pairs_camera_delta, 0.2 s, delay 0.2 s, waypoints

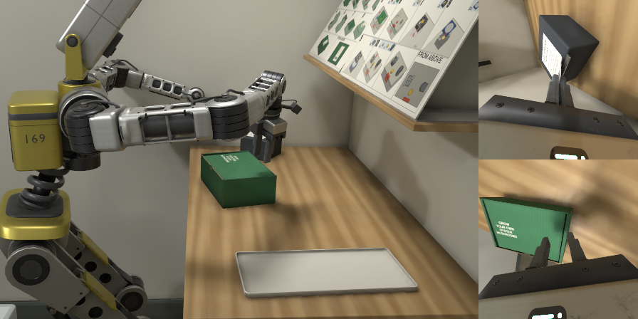R 62 -13 1421, -10 86 50, 61 45 -65, 35. L 14 -116 1901, 83 53 19, -53 65 54, 2. Base. Camera 1356, 3 -95 -31

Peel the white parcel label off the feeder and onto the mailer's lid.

R: position x=+0 y=-1 z=+0 | L: position x=-3 y=+8 z=+3 rotation rx=-0.1 ry=-0.3 rz=+1.5 grip=+2 | base forward=+0 left=+0 turn_left=+0.0
